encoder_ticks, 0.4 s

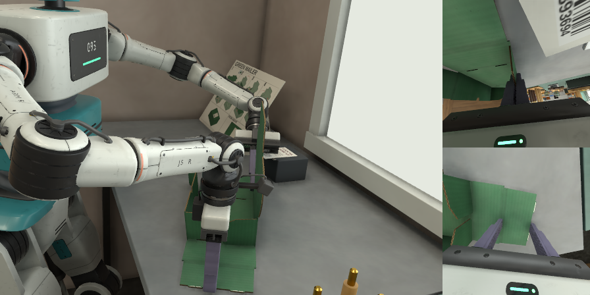R joints 75 46 -89 96 80 -80 49, 471 -221 14, 0 4 -100, 4 -100 -4, 72. L joints 69 44 -87 71 133 -56 95, 544 126 48, 5 -78 -62, 100 4 3, 2. Torso joints 356. Base. Camera 515 -913 536, -6 93 -35, 99 10 8
2901,2568,1031,3144,2956,1141,2607,72,2827,2553,1060,2856,3562,1416,3125,2,356,0,0,2048

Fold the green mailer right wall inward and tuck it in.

2919,2563,1048,3156,2978,1121,2616,70,2816,2546,1059,2844,3564,1418,3114,0,356,0,0,2048
